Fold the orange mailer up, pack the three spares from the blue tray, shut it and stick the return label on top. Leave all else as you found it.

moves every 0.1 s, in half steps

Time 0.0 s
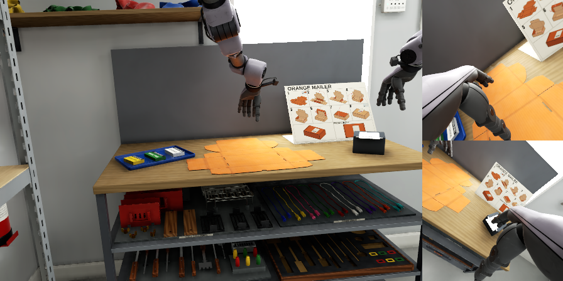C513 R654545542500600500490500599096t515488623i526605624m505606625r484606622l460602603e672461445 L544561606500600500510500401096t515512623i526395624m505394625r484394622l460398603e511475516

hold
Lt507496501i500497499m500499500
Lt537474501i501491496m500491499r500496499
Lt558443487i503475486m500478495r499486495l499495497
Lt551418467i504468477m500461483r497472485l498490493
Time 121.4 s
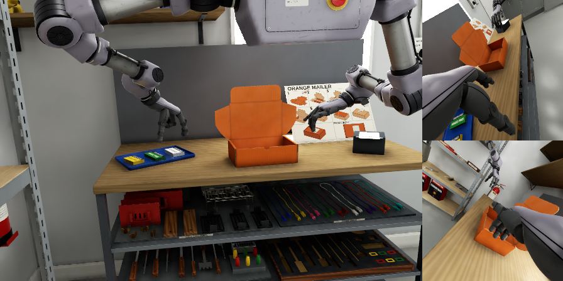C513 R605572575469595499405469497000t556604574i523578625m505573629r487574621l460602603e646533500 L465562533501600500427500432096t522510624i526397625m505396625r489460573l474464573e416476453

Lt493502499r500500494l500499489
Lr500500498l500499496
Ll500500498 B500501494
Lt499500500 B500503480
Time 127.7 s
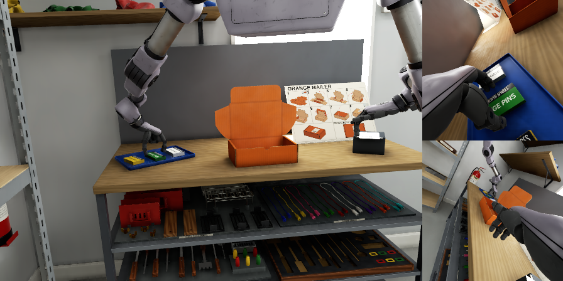C513 R636572547471595512412469536000t556604574i523578625m505573629r487574621l460602603e640528463 L435596608500600500419500441067t515494624i524412625m505412625r489460566l473463559e445508533

L501528501
hold
hold
hold
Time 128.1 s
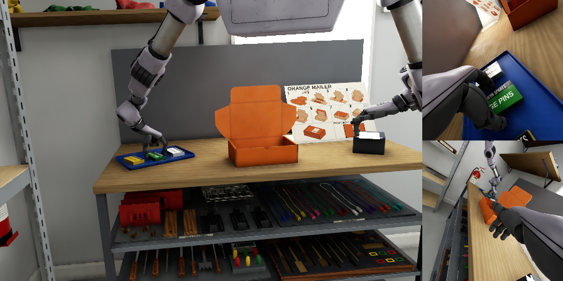C513 R636572547471595512412469536000t556604574i523578625m505573629r487574621l460602603e640528463 L435599608500600500419500441067t515494624i524412625m505412625r489460566l473463559e449508538

Lt500498500i500503500m500502500
Lt500495500i499506500m500505500
Lt500495500
Lt500495500i499506500m500505500
Lt500495500i499505500m500505500
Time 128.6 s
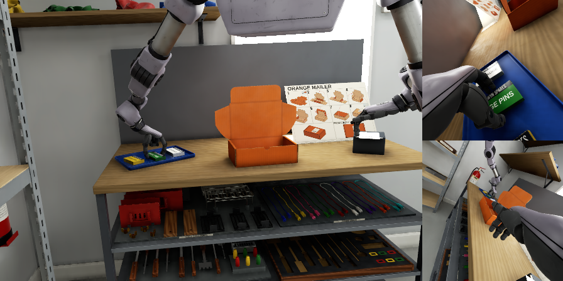C513 R636572547471595512412469536000t556604574i523578625m505573629r487574621l460602603e640528463 L435599608500600500419500441057t515490624i524418625m505417625r489460566l473463559e449508538

Li500505500m500505500
Lt500496500i500505500m500505500
Lt500496500i500505500m500505500
Lt499500500i500499500m500505500
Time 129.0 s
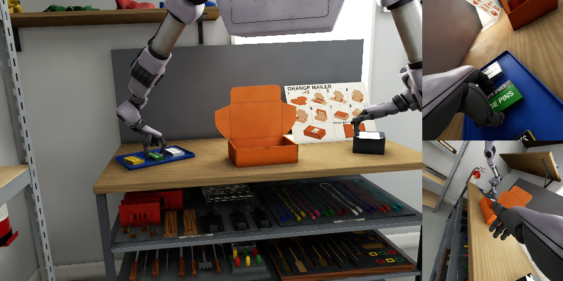C513 R636572547471595512412469536000t556604574i523578625m505573629r487574621l460602603e640528463 L435599608500600500419500441047t515486624i523424625m505424625r489460566l473463559e449508538

Li500500501m500501500
Lt500494500i500502500m500501500r500500499
Lt501488499i500506499m500503499r500500497l500500498
Lt501485498i499507498m500505498
Lt501487498m500506498r500500497l500500497
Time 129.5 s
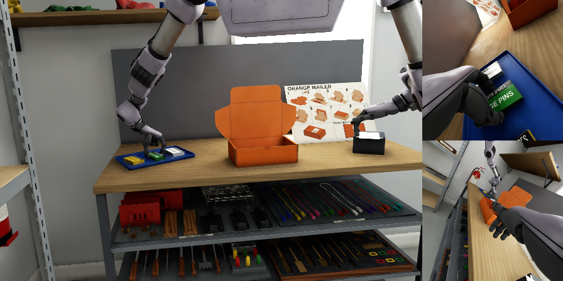C513 R636572547471595512412469536000t556604574i523578625m505573629r487574621l460602603e640528463 L435599608500600500419500441045t515484624i523424625m505424625r489460564l473463558e449508538

Lt501486498i499507499m500507498r500500497
Lt501487498r500500497l500500498
Lm500507499r500500497l500500498
Lr500500497l500500498
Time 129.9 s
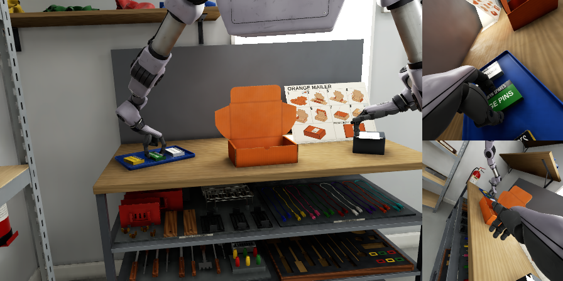C513 R636572547471595512412469536000t556604574i523578625m505573629r487574621l460602603e640528463 L435599608500600500419500441045t515484624i523424625m505424625r489460560l473463555e449508538

hold
Lr500499497l500499498
L501500499
hold
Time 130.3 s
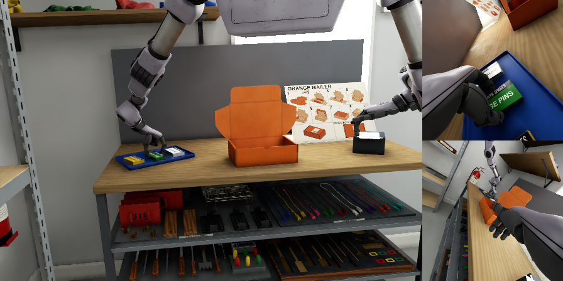C513 R636572547471595512412469536000t556604574i523578625m505573629r487574621l460602603e640528463 L436599608500600500419500441045t515484624i523424625m505424625r488459557l473462553e449508537

Lr500499499l500499498
hold
hold
L497464500
L500432500r500499499l500499500
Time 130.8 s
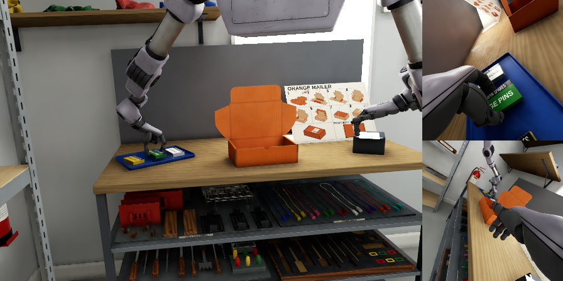C513 R636572547471595512412469536000t556604574i523578625m505573629r487574621l460602603e640528463 L436596608500600500419500441045t515484624i523424625m505424625r488458556l473461551e446508534

L519430485500502500500
L549450475500506500500
L575470461500510497500
L586480452500510497500
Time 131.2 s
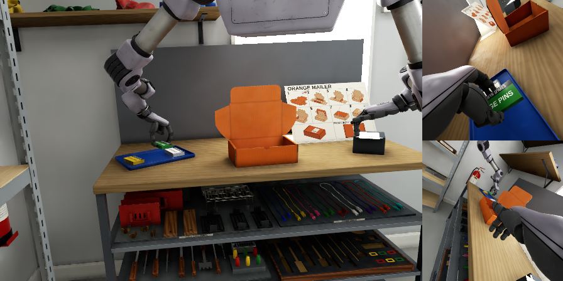C513 R636572547471595512412469536000t556604574i523578625m505573629r487574621l460602603e640528463 L447584602499600500416499445045t515484624i523424625m505424625r488457555l472460551e434505518

L589484449500510497500
L591486451501512499500
L593486451500512500500
L595486449499512499500
